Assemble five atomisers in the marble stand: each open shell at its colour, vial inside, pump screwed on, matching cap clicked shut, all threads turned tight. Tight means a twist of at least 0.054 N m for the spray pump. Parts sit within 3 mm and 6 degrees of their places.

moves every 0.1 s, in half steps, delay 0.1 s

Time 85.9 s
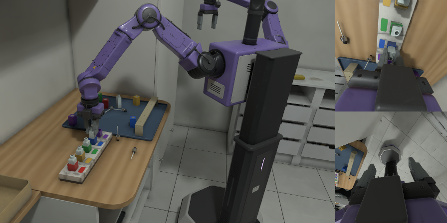C528 R560580657500600500584500554094e640550651 L431662493500600500401500516021e481549526

L501514502
L501514502
L500514500
L500510500
hold
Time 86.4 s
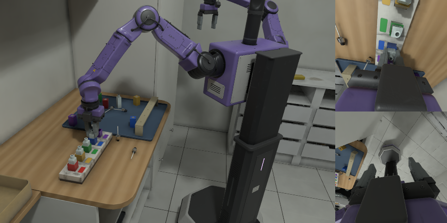C528 R560580657500600500584500554094e640550651 L431665493500600500401500516021e480551526

hold
hold
L500504500500500500511
hold
hold
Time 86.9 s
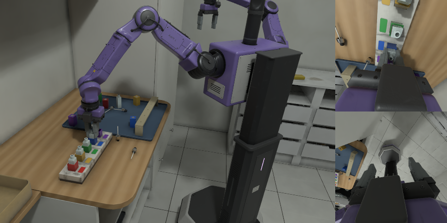C528 R560580657500600500584500554094e640550651 L431666493500600500401500516032e480551526

hold
L502498499
L502480499
L501456502
L500428516500504500500
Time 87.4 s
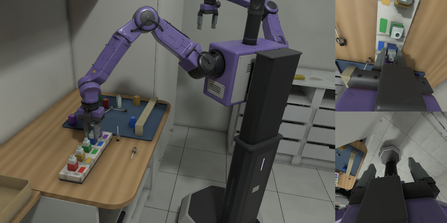C528 R560580657500600500584500554094e640549651 L431665493500600500401500517032e481550526

L505410540499510498503e542452546
L510424574499518498500e546454560
L513452606500526500500
L517482628500532500500
L516498639500536500500
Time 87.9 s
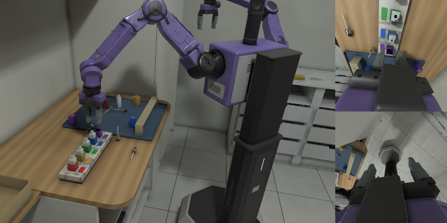C528 R560580657500600500584500554094e640550651 L432651504500600500403500526035e489542536

L516502641499536498500
L517502643499536498500
L519502642502536499500
L519502642502536499500
L519502642502536499500
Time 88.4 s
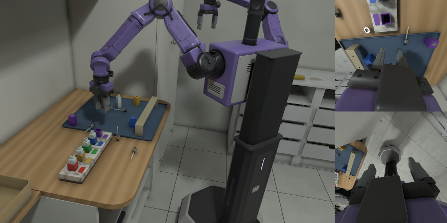C528 R560580657500600500584500554094e640550651 L435652532500600500413500549035e496539548

L517502643500534500500
L517502643500534500500
L517502643502534499500
L517502643502536499500
L517500643502536499500
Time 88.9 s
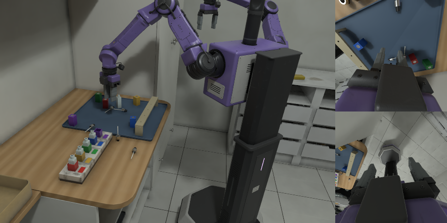C528 R560580657500600500584500554094e640550651 L439652561500600499427500568035e502541559

L516502641502536499500
L518504638502534499500
L515520612500528500500
L509538578500520500500
L505540540
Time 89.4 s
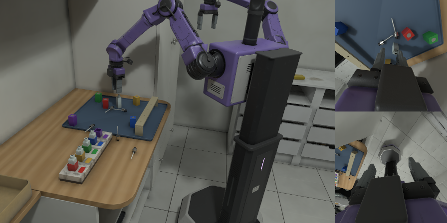C528 R560580657500600500584500554094e640550651 L443653587500600500445500583035e504546569

L502528516
hold
hold
hold
hold
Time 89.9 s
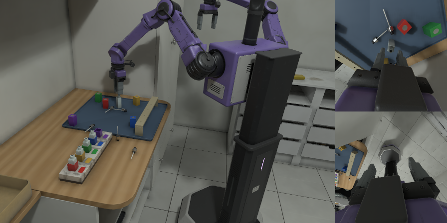C528 R560580657500600500584500554094e640550651 L443658590500600500447500585035e503548570

L500518500500502500500
L500538500
L500554500e481530516
L500556500e481530516
L500540500e487522512
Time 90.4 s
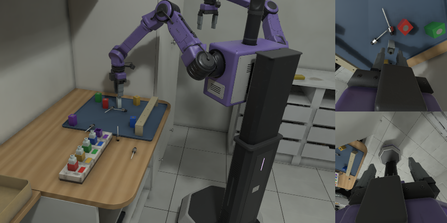C528 R560580657500600500584500554094e640550651 L443662590500600500448500585035e501550571

Le493512504
hold
L500500500502500499480
hold
hold
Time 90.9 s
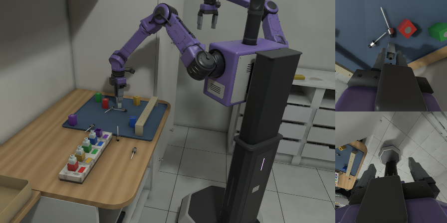C528 R560580657500600500584500554094e640550651 L443667590500600500448500585020e499553572

L500500500
L499496498500500500493
L501474496
L498452486500498500500
L495436454500488500500
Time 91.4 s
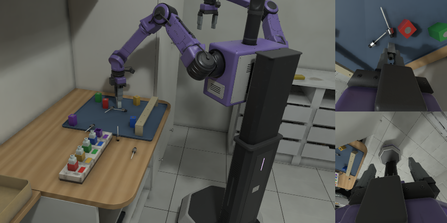C528 R560580657500600500584500554094e640550651 L443666590500600500448500585021e500551571

L491436415500476500500
L488450383500466500500
L487466364500460500500
L485476357498458501500
L485480355498458501500
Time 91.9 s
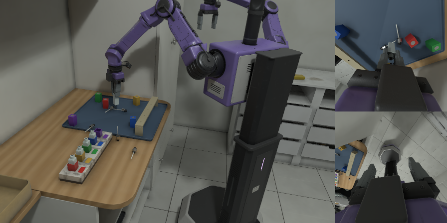C528 R560580657500600500584500554094e640550651 L441655572500600501433499575021e501542561

L484480353498458501500e487482454
L484480353500458500500
L486480352500458500500
L484482353500458500500
L484482353498458499500
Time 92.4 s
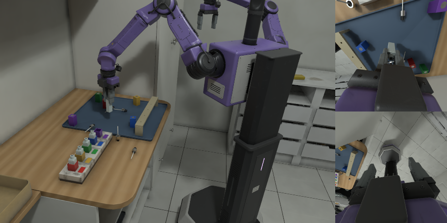C528 R560580657500600500584500554094e640550651 L437651543500600501415499552021e497539550

L484482353498458499500
L485480355498458501500
L486486361498460501500
L489506387498466501500
L493528421498478501500
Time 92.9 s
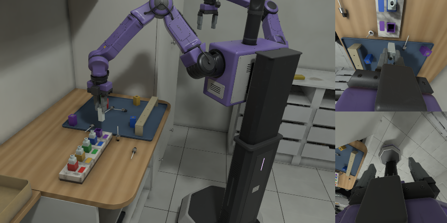C528 R560580657500600500584500554094e640550651 L434648514500600501403500526021e492540539

L495532460498488501500
L498522484
hold
L502500499500500500500
hold
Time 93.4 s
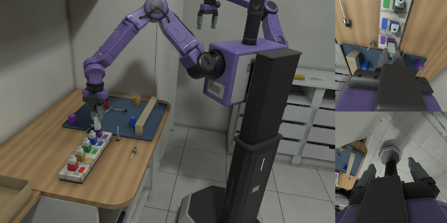C528 R560580657500600500584500554094e640550651 L433653507500600500402500518021e489542537

hold
L500502500
L498506501500498500500
L498508501
L500510500
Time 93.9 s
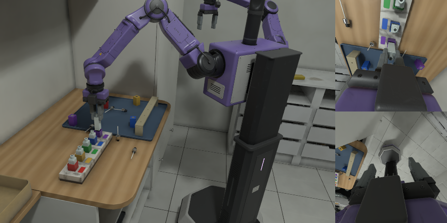C528 R560580657500600500584500554094e640550651 L433653507500600500402500518021e488542537

L500512500500498500500
L500514500
L500516500
L500516500
L501514502
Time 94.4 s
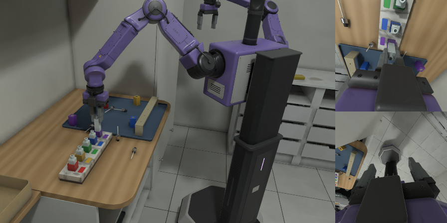C528 R560580657500600500584500554094e640550651 L433656507500600500401500517021e487544536

L501514502
L502514499
L502516499
L502516499
L500516500
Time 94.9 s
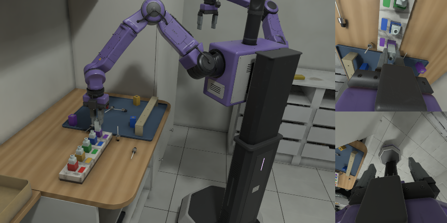C528 R560580657500600500584500554094e640550651 L433659507500600500401500517021e485545536

L500514500
L500514500
L500514500
L500514500
L500516500
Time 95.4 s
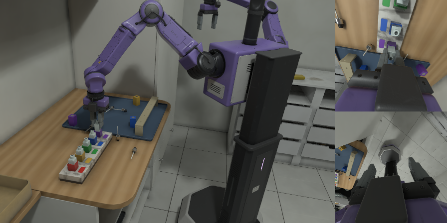C528 R560580657500600500584500554094e640550651 L433662507500600500401500517021e484546535

L500516500
L502516499
L500514500
L502514499
hold
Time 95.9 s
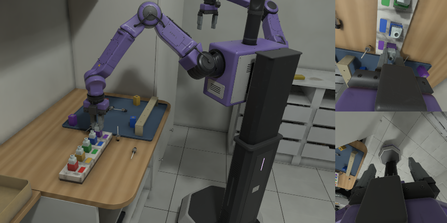C528 R560580657500600500584500554094e640550651 L433665507500600500401500517021e483548535

hold
hold
L500504500
hold
hold
L500500500500500500500
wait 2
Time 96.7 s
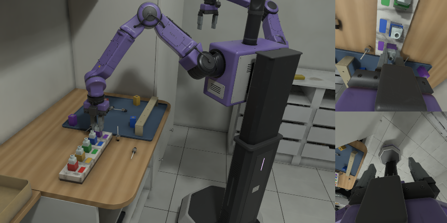C528 R560580657500600500584500554094e640550651 L433665507500600500401500517021e482549534

hold
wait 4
L500500500500500500511
hold
hold
hold
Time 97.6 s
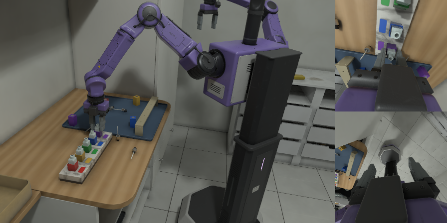C528 R560580657500600500584500554094e640550651 L433666507500600500401500517032e482548534

L500496500
L500478500
L501456502
L497436511492502500500
L489432522480504503503
L481454534468508505500
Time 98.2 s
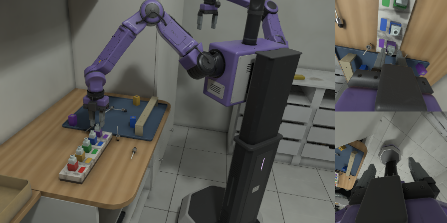C528 R560580656500600500584500554094e640550651 L432658508499600497402500518034e486545539

L475484544458508507500
L472510549455510508500
L468520550453510511500
L471524552453510511500
L471522552453510511500
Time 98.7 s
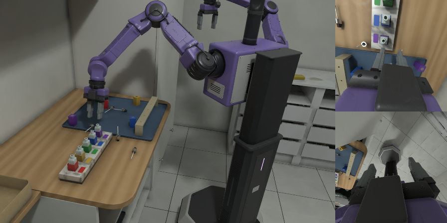C528 R560580657500600500584500554094e640550651 L427657517492594468403500524035e491553563

L471522552454510513500
L471522552454510513500
L471524552454510513500
L473528551456510512500
L480540541466508512500
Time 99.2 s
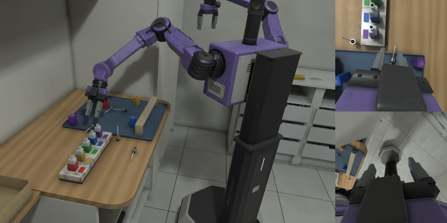C528 R560580657500600500584500554094e640550651 L421662527482578441405500530035e499575584

L487550528477506508500
L494544514
L497528505494502502500
hold
L500502500
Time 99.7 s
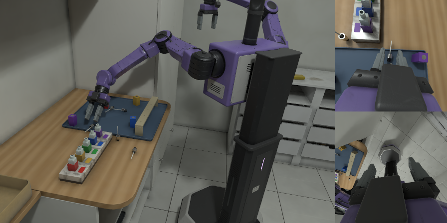C528 R560580657500600500584500554094e640550651 L419669531477571433405500532035e501586588

hold
hold
hold
L499516498500498500500
L501534498500496500500
L501548498
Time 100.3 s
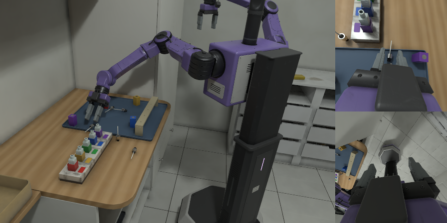C528 R560580657500600500584500554094e640550651 L419669531477571433405500532035e500588588

L501550498
L499536498
hold
L500506500
L501500502500500500478
